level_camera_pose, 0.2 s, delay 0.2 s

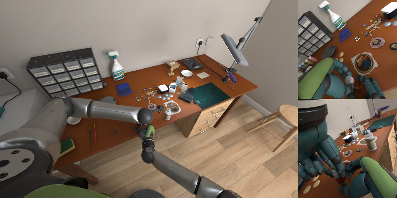R -53 665 392, -63 46 63, 71 0 71, 27, tips 15 22 126, 24 65 126, 7 64 126, -10 41 65, -21 40 59. L -60 623 394, -1 100 -1, 52 0 -85, 16, tips 15 -32 124, 24 -63 125, 6 -63 125, -10 -40 61, -21 -40 55. Camera 702, 0 73 68, 100 0 0
R487666348437546563571500571027t500500500i500500500m500500500r500500500l500500500 L485656349499600499552500415016t500500500i500500500m500500500r500500500l500500500

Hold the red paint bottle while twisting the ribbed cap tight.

R487666348437546563571500571012t499507499i499496499m500497499l501500500 L485656349499600499516499401001t501482494i499510497m500509496r500499496l500499497
